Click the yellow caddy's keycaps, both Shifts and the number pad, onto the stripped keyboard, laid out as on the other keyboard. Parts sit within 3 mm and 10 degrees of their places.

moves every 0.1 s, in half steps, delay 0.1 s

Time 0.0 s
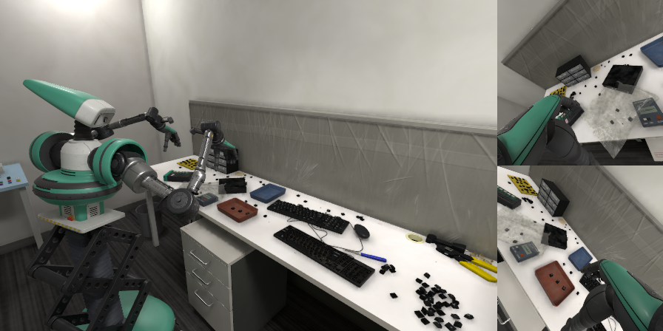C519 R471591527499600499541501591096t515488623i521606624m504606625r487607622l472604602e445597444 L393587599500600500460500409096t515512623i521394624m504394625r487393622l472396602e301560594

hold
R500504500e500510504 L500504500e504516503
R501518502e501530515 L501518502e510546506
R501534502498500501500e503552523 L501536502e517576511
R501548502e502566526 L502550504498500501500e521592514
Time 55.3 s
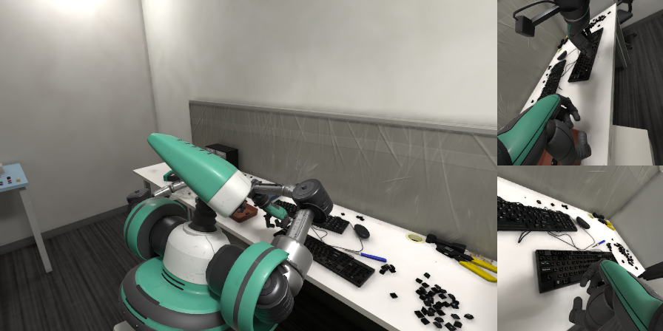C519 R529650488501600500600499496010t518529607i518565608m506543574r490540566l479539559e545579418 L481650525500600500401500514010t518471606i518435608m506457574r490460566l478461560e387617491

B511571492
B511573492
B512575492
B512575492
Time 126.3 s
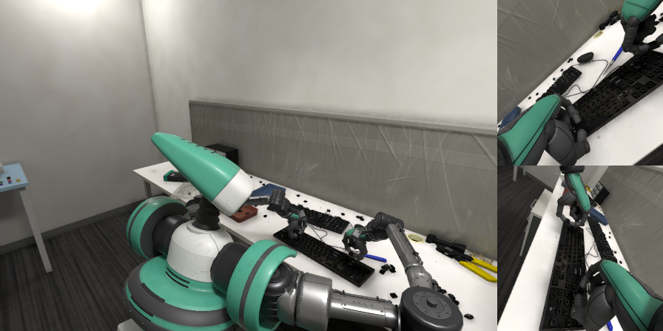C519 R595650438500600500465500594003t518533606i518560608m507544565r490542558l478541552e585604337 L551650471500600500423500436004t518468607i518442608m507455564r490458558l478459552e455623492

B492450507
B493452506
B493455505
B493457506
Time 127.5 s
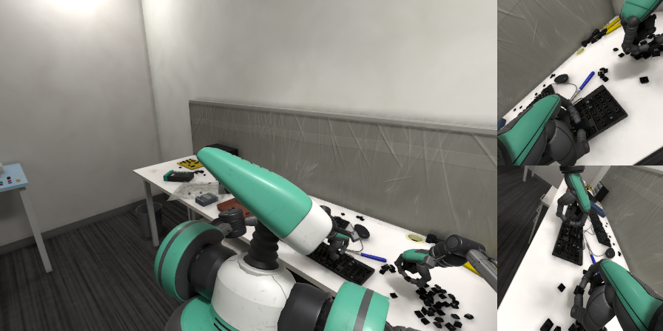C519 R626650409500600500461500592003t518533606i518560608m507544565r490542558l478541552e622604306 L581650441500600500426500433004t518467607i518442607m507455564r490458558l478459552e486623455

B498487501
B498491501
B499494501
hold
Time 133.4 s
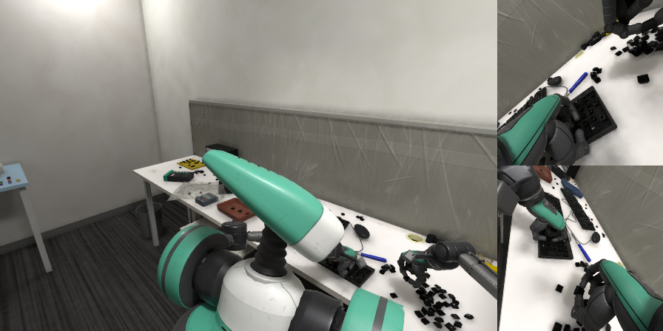C519 R625650409500600500494500600003t518533606i519559607m507544565r490542558l478541552e626604301 L591667441511599509428514432009t517469603i517432607m506457574r490460566l479461559e488632449

R488500524500484500500 L473446514499512503500t499523505
R475502544500468500500 L439442535498532505500t499508501
R464510566500452500500 L405460555496550509500t499496499
R454524586500444500500 L385474570494558510500t499492499
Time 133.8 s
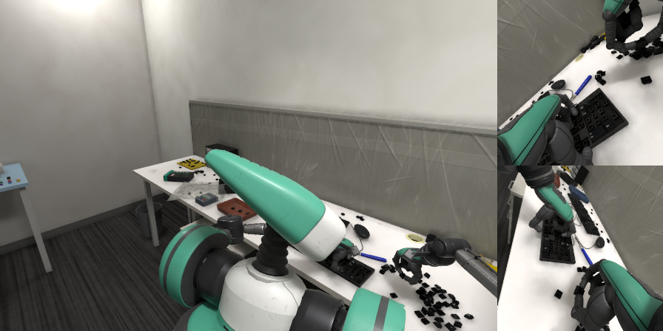C519 R623650414500600500482500598003t518533606i519559607m507544565r490542558l478541552e628604307 L585658444508599508421511440042t516495611i515420610m506457574r490460566l479461559e481627452

R448538596499444498500e503508620 L380476573493562513500
R452546587501450497500e494512611 L379478571494564510500t500497499
R462546571503458496500e487518594 L379480571495564507500
R474540547504470494500 L379482571497564504500
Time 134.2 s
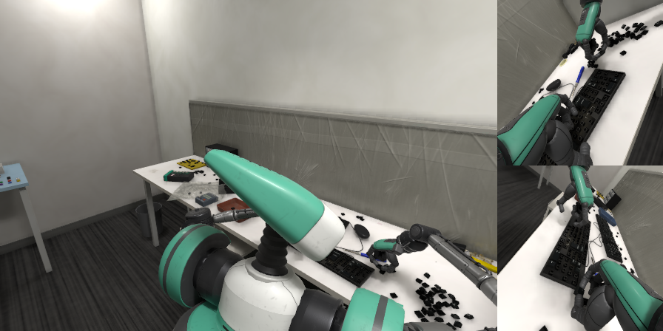C519 R615656431500600499448501586003t518534606i519559607m507544565r490542558l478541552e629606331 L563654457502600502404503473035t515488610i515420610m506457574r490460566l479461559e453621455

R486528525504482494500 L381486570498564501500
R494514510503492496500 L386490567500560500500
L398494559500554500500e469488489
L425496543498540501500
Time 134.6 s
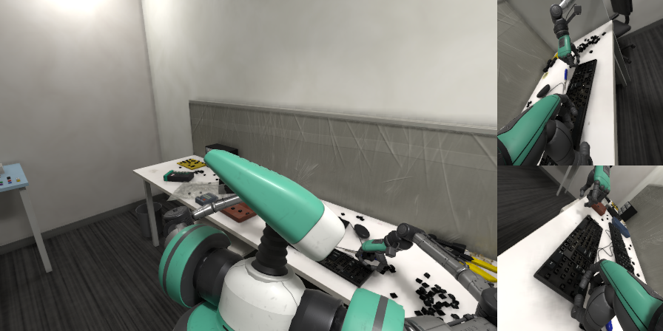C519 R610664440503600501433501574003t518533606i519559607m507544565r490542558l478541552e627608340 L535650473501600501403500523034t515487609i515419610m506457574r490460566l479461559e437619450

L454496528498526501500
L478500514
L493500504
hold
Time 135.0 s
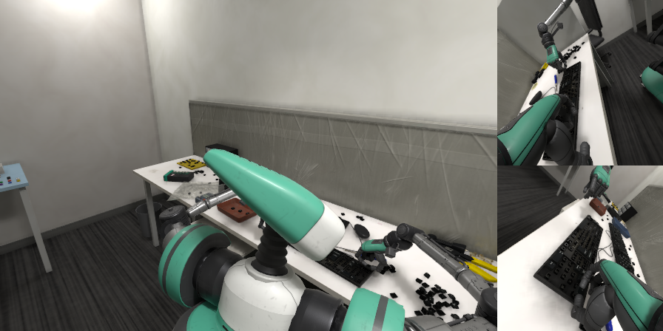C519 R610664440504600501433501574003t518533606i519559607m507544565r490542558l478541552e627608340 L524650480501600500410501543034t515487609i515420610m506457574r490460566l479461559e435617450

hold
hold
R501508502498498501500
R502516504498496501500t502504499
R501518502498496501500
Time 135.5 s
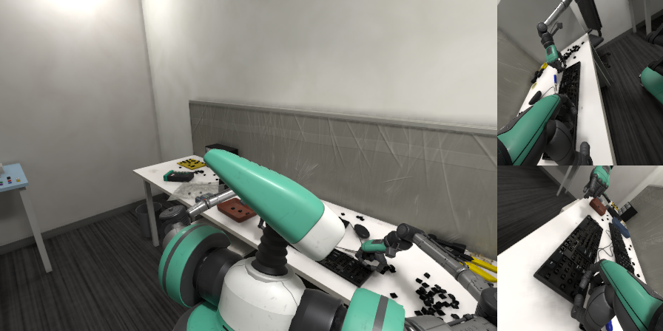C519 R610664440503600501433501574003t518533606i519559607m507544565r490542558l478541552e627609340 L524650480500600500410500543034t515487609i515419610m506457574r490460566l479461559e435617450

R500514500
hold
R500502500
hold
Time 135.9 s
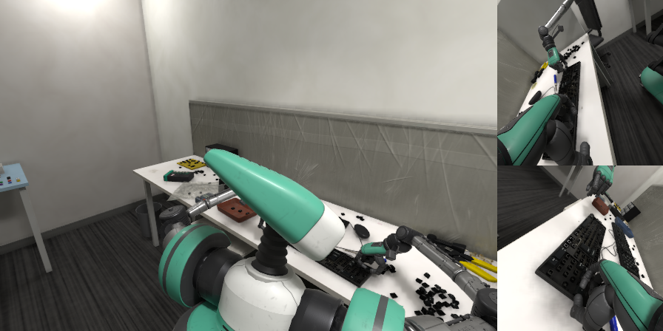C519 R610667440503600500431502572003t519533607i519559607m507544565r490542558l478541552e626610341 L524650480500600500410500543034t515487609i515419610m506457574r490460566l479461559e435617450

hold
R500496500498492496500
R500490500496488493500
R499492503495490496500
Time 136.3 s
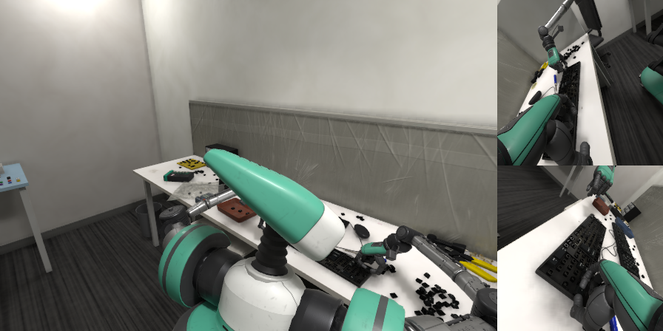C519 R610667440503600500431502572003t519533607i519559607m507544565r490542558l478541552e626610342 L524650480500600500410500543034t515487609i515419610m506457574r490460566l479461559e435617450

R500500500
R500506500500500500500
R500508500
hold
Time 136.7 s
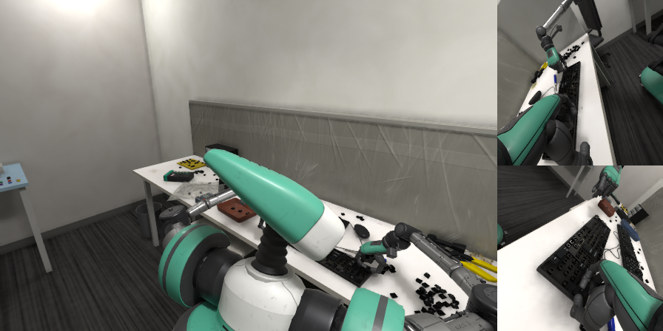C519 R610667440506600499427505568003t519533607i519559607m507544565r490542558l478541552e626610344 L524650480500600500410500543034t515487609i515419610m506457574r490460566l479461559e435617450

hold
hold
Rt500502499i500498500
Rt500501500i500501500
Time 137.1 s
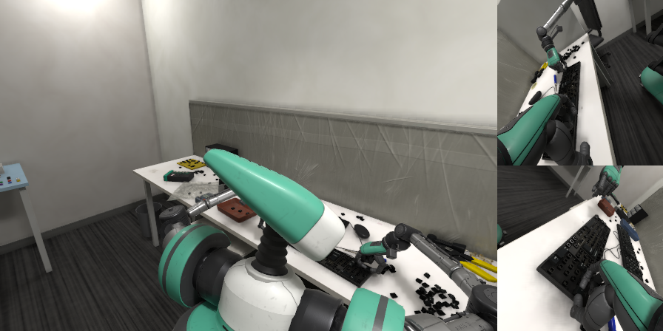C519 R610667440506600499427505568003t519533607i519559607m507544565r490542558l478541552e626610344 L524650480500600500410500543034t515487609i515419610m506457574r490460566l479461559e435617450

Rt500499500
Rt500498500i500502500
Rt500498500i500503500
Rt500497500i499504500
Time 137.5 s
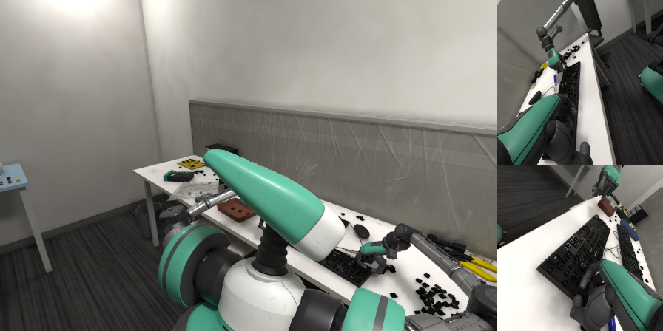C519 R610667440506600499427505568005t519532607i519560607m507544565r490542558l478541552e626610344 L524650480500600500410500543034t515487609i515419610m506457574r490460566l479461559e435617450

hold
Ri499504501
hold
hold
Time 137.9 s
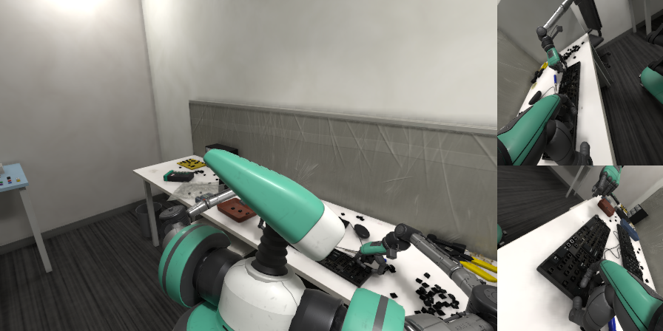C519 R610667440505600499427505568010t519529607i518563607m507544565r490542558l478541552e626610344 L524650480500600500410500543034t515487609i515419610m506457574r490460566l479461559e435617450

R500488500
R497478499501500502500i500501501
R490480503507500510500m500500501r500499501l500500501
R483488506514500518500t499501499m500499505r500500503l500500503
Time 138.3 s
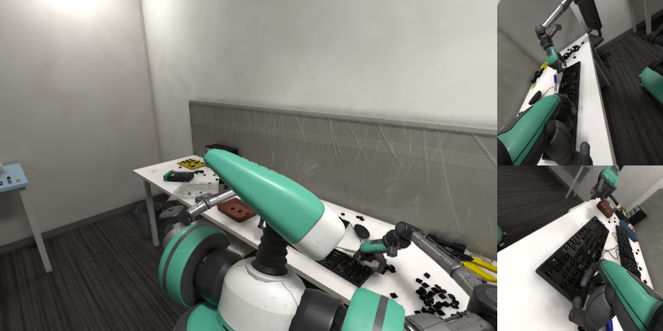C519 R610665440505600499427504568011t519529607i518565608m507544565r490542558l478541552e626609343 L524650480500600500410500543034t515487609i515419610m506457574r490460566l479461559e435617450

R482498509514500520500m500499507r500500504
R484502508512500519500m499500506r500500504l500500503
R492508506508500512500m499500505r500500503l501498503
R500510504l501498503
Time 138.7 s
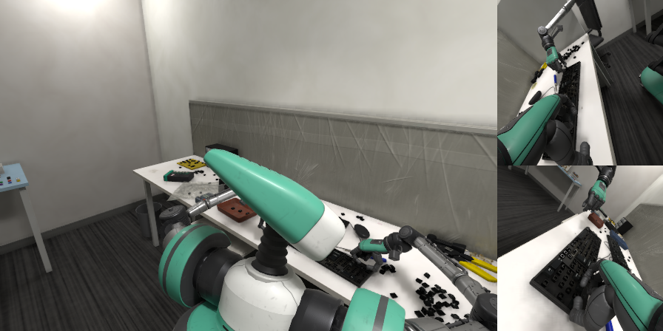C519 R606664443491599509427487567010t518530606i518565608m506543572r490542562l478541556e626613341 L524650480500600500410500543034t515487609i515419610m506457574r490460566l479461559e435617450

R506508504m500500502r500500502l501499503
R507508505t500499501e500496509
R507508505t500498501r500499501
R508502507r500499501
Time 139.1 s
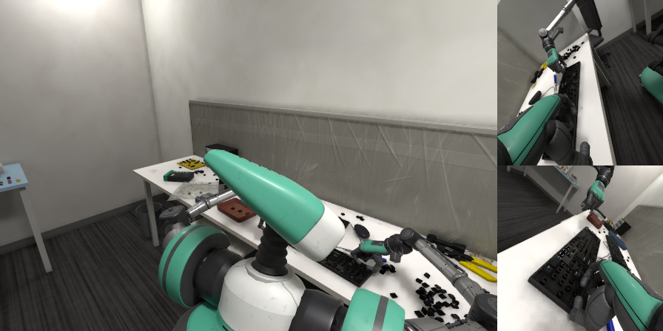C519 R606666443490599510427486567009t518530606i518565608m506543574r490542564l479539559e626614342 L524650480500600500410500543034t515487609i515419610m506457574r490460566l479461559e435618450

R509498504
R508496503r500499501
R508492498
R509488491
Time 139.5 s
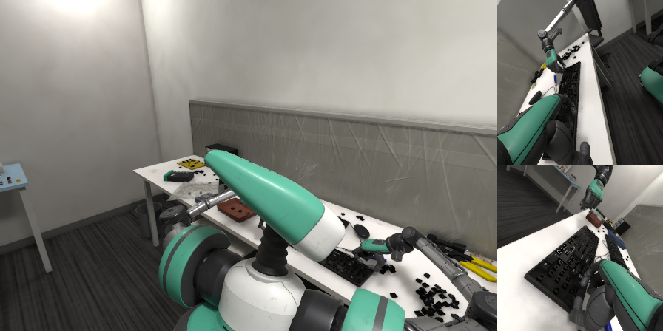C519 R608666445490599510427486567010t518529606i518565608m506543574r490541565l479539559e626614343 L524650480500600500410500543034t515487609i515419610m506457574r490460566l479461559e435618450

R511490481
R512496476
R507500483
R503500492
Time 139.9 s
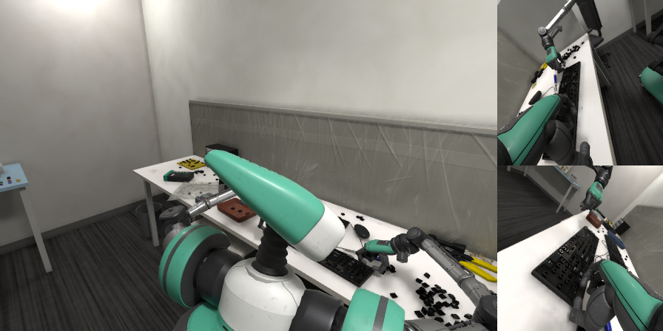C519 R611664441490599510427486567010t518529606i518565608m506543574r490540566l479539559e627614340 L524650480500600500410500543034t515487609i515419610m506457574r490460566l479461559e435618450

hold
hold
R489500505
R481500512
R478502514
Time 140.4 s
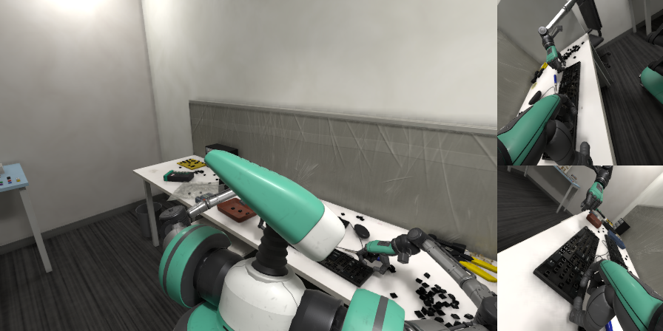C519 R610664441490599510427486567010t518529606i518565608m506543574r490540566l479539559e627614339 L524650480500600500410500543034t515487609i515419610m506457574r490460566l479461559e435618450

R480504510
R488510506
R496512502
R500520500
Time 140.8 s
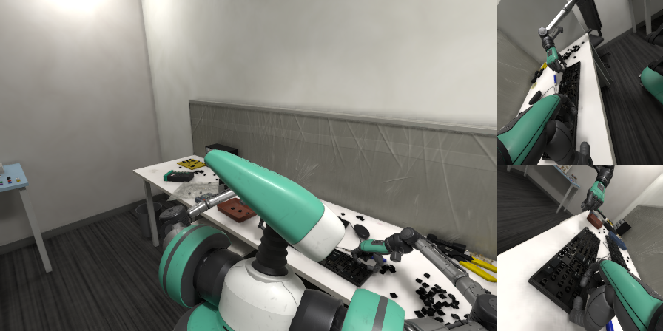C519 R606665443490599510427486567010t518529606i518565608m506543574r490540566l479539559e626614341 L524650480500600500410500543034t515487609i515419610m506457574r490460566l479461559e435618450

R502526499
R501532497t500500501
R501540497e497508504
Rt500498503i500499500e497508504
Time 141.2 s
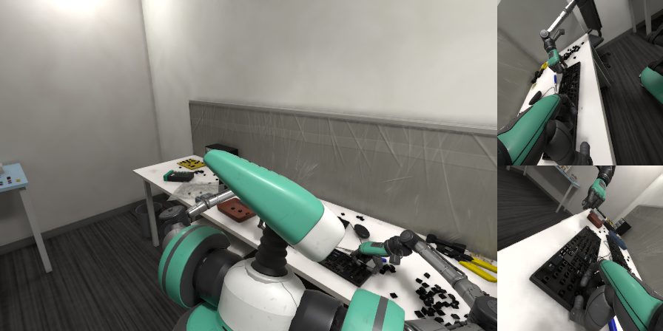C519 R606667443490599511428486567008t518531604i518565608m506543574r490540566l479539559e626616341 L524650479500600500410500543034t515487609i515419610m506457574r490460566l479461559e435618450

R500536500496498502500
Rt500496505
Rt500495506i499500501
R497532499
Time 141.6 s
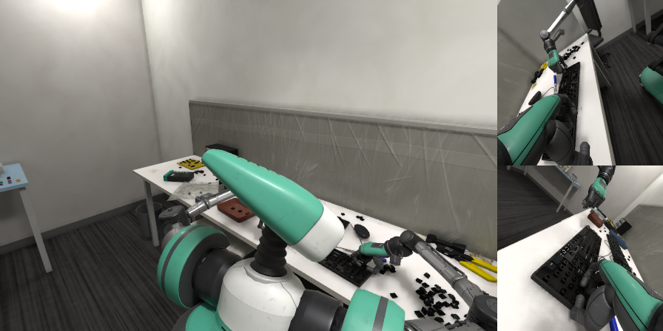C519 R607668443491599510427486567007t518532602i518564607m506543574r490540566l479539559e625615342 L524650479500600500410500543034t515487609i515419610m506457574r490460566l479461559e435618450

R499518498t499494507
R497498499499500503500t500494507
R492468502498508501500t500493507
R481442503497518499500t500493506
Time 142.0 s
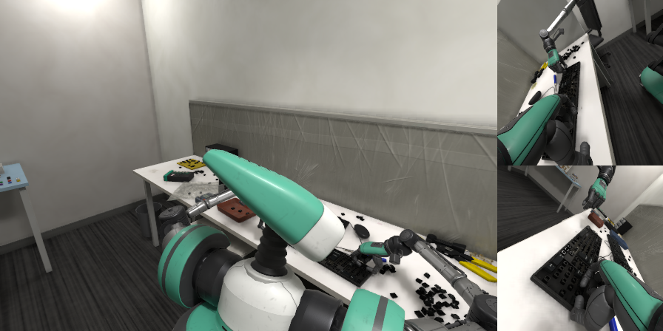C519 R606667443491599509427487567007t517531604i518564607m506543574r490540566l479539559e626615342 L524650479500600500410500543034t515487609i515419610m506457574r490460566l479461559e435618450

R461440507495538498500t500497503e508444485
R442456509491556496500t500503498e504430491
R434470511488564495500t500505496e498432501
R432476512489564497500e489436519
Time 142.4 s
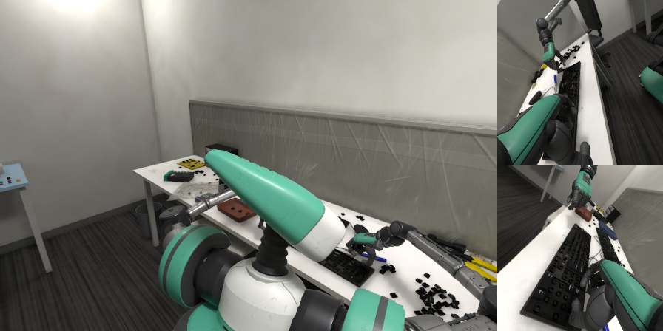C519 R599657444495600506447492584014t517525611i517565608m506543574r490540566l479539559e627605339 L524650480500600500410500543034t515487609i515419610m506457574r490460566l479461559e435618450

R432480512489566497500e482438534
R429480511493570499500e476452546
R428484512497572499500e476484555
R426486513500576500500e467494571
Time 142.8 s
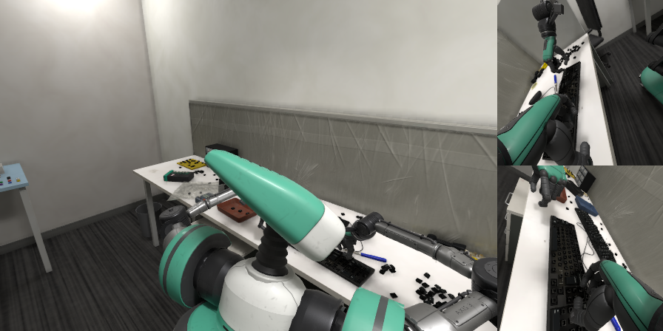C519 R585653446500600500491500600010t517529607i517565608m506543574r490540566l479539559e624592346 L524650480500600500410500543034t515487609i515419610m506457574r490460566l479461559e435618450

R424490514501582502500e452484585
R433490514501570502500
R451496509500550500500
R471498506500530500500
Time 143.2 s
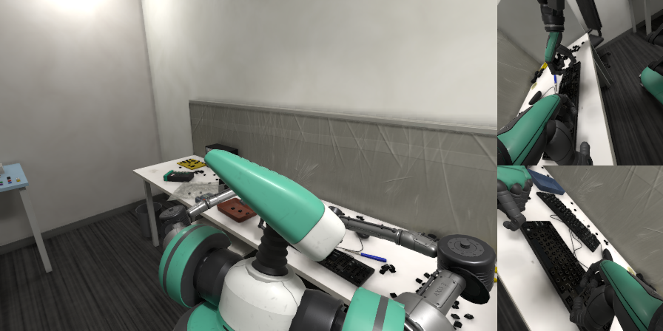C519 R570650449500600500544500590010t517529607i517565608m506543574r490540566l479539559e615590361 L524650480500600500410500543034t515487609i515419610m506457574r490460566l479461559e435618450

hold
hold
hold
hold
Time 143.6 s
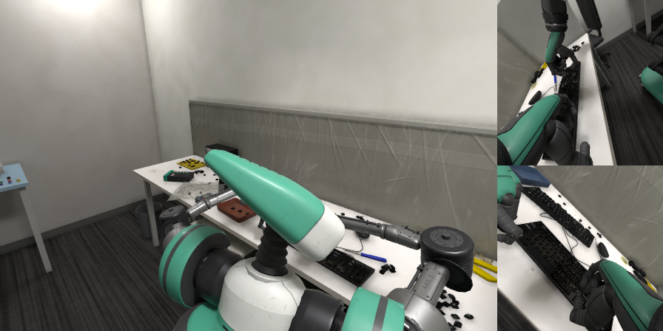C519 R567650450500600500555500583010t517529607i517565608m506543574r490540566l479539559e611589366 L524650480500600500410500543034t515487609i515419610m506457574r490460566l479461559e435618450

B500501500
B501505499
B502511499
B503517498
R496500502 B503523498
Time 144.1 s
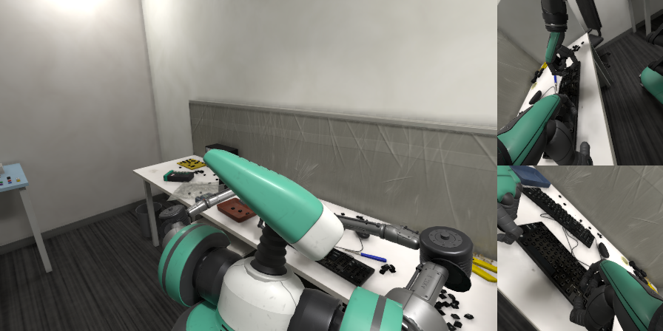C519 R566650451500600500555500583010t517529607i517565608m506543574r490540566l479539559e610589367 L523650481500600500410500543034t515487609i515419610m506457574r490460566l479461559e434618451

B504529497
B505534497
B507538496
B507543495
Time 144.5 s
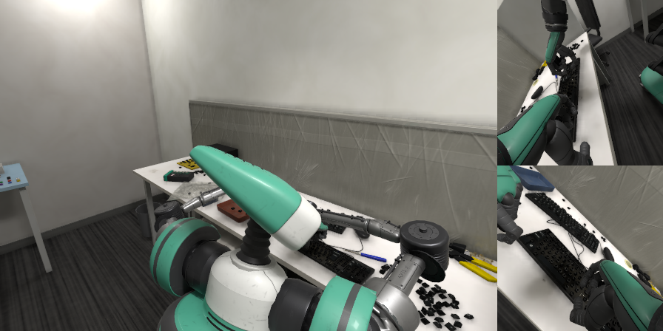C519 R558650459500600500556500583010t517529607i517565608m506543574r490540566l479539559e602589374 L515650489500600500410500544034t515487609i515419610m506457574r490460566l479461559e426618460

B508548495
B508552494
B509556494
B510560494
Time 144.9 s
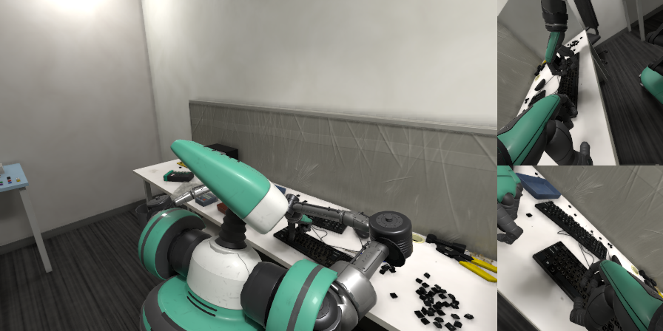C519 R546650472500600500557500582010t517529607i517565608m506543574r490540566l479539559e588589387 L503650502500600500411500545034t515487609i515419610m506457574r490460566l479461559e413618475

B511564494
B511566493
B511569492
B512571492
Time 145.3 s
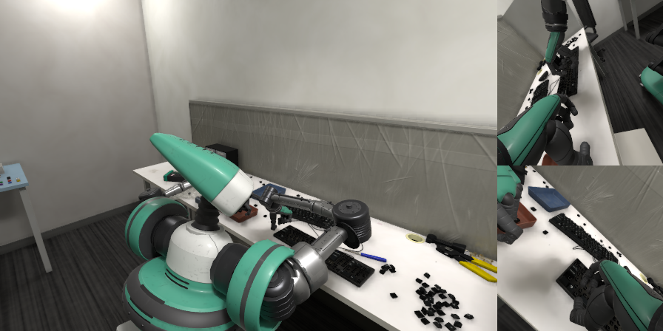C519 R531650487500600500558500581010t517529607i517565608m506543574r490540566l479539559e570589404 L489650519500600500411500547034t515487609i515419610m506457574r490460566l479461559e397618495

B512573492
B512574492
B512575492
B512575492
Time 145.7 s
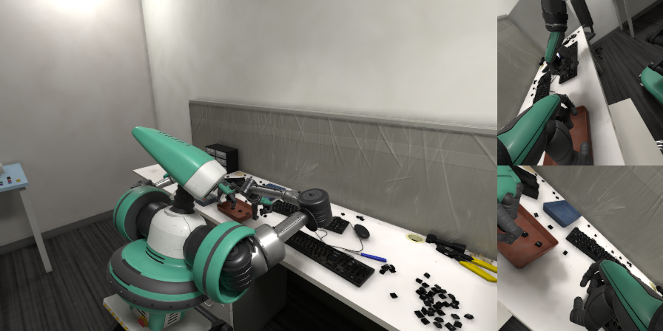C519 R510650510500600500561500580010t517529607i517565608m506543574r490540566l479539559e549589424 L469650543500600500413500549034t515487609i515419610m506457574r490460566l479461559e378618519

B512575492
B513574492
B513574493
B512572493
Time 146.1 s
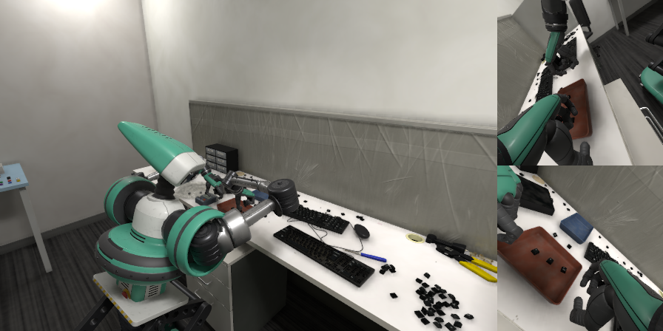C519 R491650532500600500562500578010t517529607i517565608m506543574r490540566l479539559e528589445 L451650566500600500414500551034t515487609i515419610m506457574r490460566l479461559e360618544

B511571493
B511568493
B511566493
B510563493
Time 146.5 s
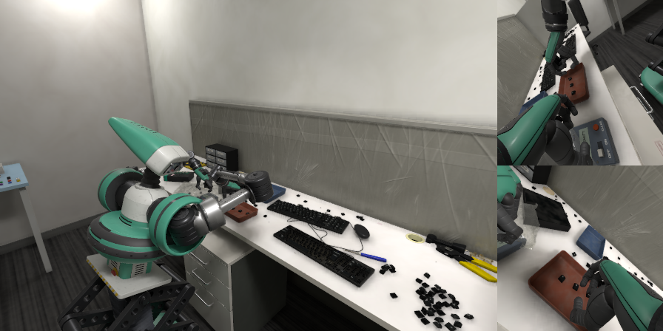C519 R475650551500600500564500577010t517529607i517565608m506543574r490540566l479539559e508589465 L436650585500600500415500552034t515487609i515419610m506457574r490460566l479461559e342618568

B510560493
B509556494
B508551495
B507547495
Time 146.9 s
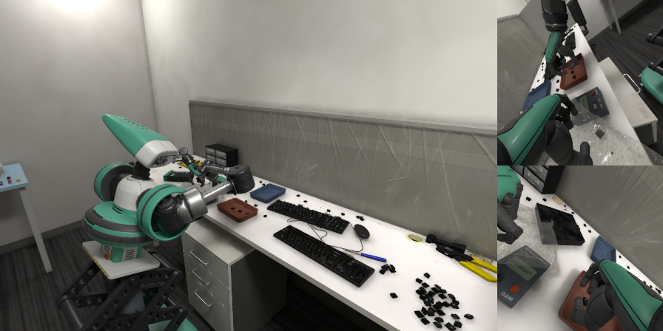C519 R461650570500600500565500576010t517529607i517565608m506543574r490540566l479539559e492589483 L422650605500600500416500554034t515487609i515419610m506457574r490460566l479461559e328618589

B507543495
B507538496
B506533497
B504527497
